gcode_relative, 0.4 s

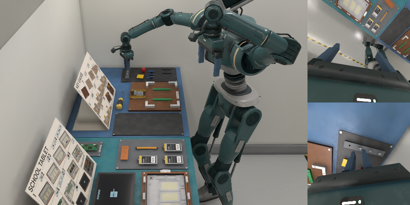R 403 -610 62, -1 0 -100, 15 -99 0, 19. L 359 378 521, 0 0 -100, 0 -100 0, 110. Base. Camera 960 1428 1109, -29 -80 -53, -94 34 0

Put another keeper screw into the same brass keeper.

T1 G91 G1 X-0.6 Y-1.5 Z-7.9
